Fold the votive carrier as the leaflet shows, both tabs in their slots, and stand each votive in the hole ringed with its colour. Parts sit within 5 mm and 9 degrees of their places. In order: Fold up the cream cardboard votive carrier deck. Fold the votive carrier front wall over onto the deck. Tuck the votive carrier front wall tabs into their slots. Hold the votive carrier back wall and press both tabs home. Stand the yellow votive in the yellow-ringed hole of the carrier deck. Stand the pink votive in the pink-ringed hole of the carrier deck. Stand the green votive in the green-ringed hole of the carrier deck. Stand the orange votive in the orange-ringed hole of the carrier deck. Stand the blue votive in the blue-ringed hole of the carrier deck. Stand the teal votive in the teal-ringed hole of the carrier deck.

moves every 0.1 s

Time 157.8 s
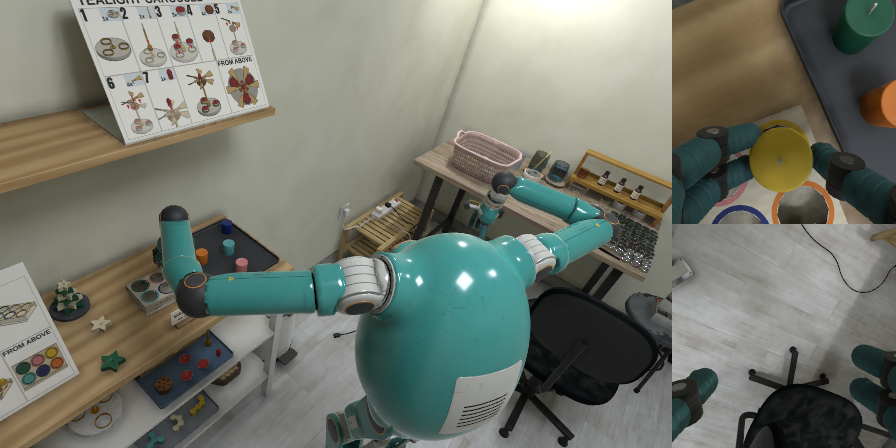C537 R650699532503599517517483597084t500449645i512550646m488550646e717650494 L411731491485593532591501541030t500524645i512478646m488476646e454670406

L500505500
L500506500
L500500500
hold
hold
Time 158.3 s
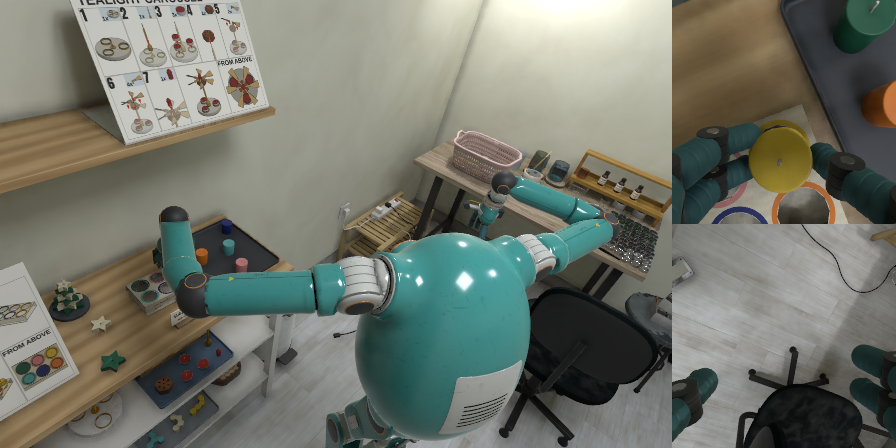C537 R650700532503599517517483597084t500449645i512550646m488550646e717650494 L411731491485593532591501541029t500523645i512478646m488476646e454670406

hold
hold
hold
hold
L500498500499500501500
L500496500497500503500
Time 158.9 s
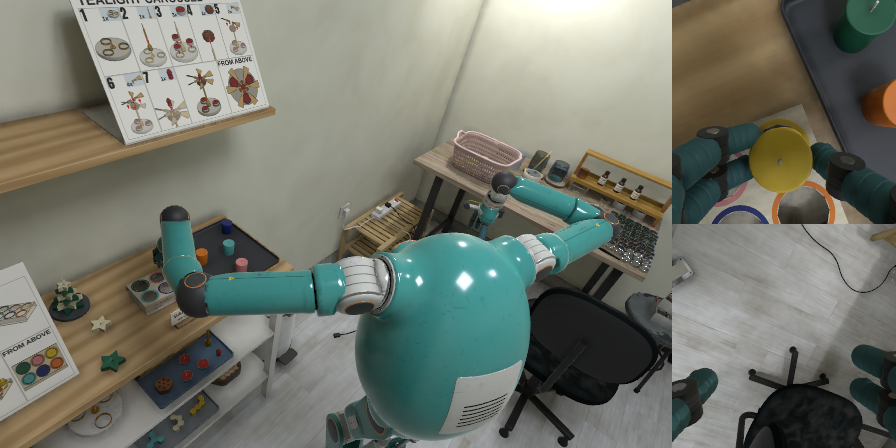C537 R650699532503599517517483597084t500449645i512550646m488550646e717650494 L411731491484594531591502541029t500524645i512478646m488476646e454670406

L499496500496500504500
L500499500496500503500
L500502500497500502500
L500504501
L500505500
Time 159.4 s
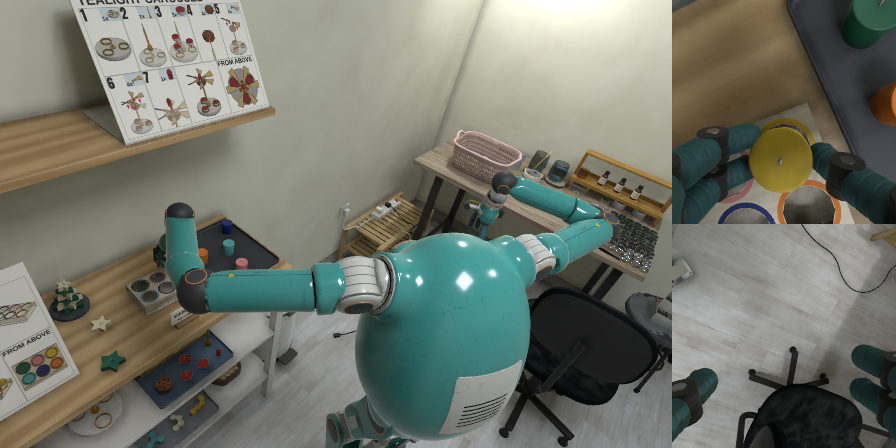C537 R650699532503599517517483597084t500449645i512550646m488550646e717650494 L411731491480594526591508541029t500524645i512478646m488476646e453670408

L500505500
L500506500
L500506500
L500505500
L500505500
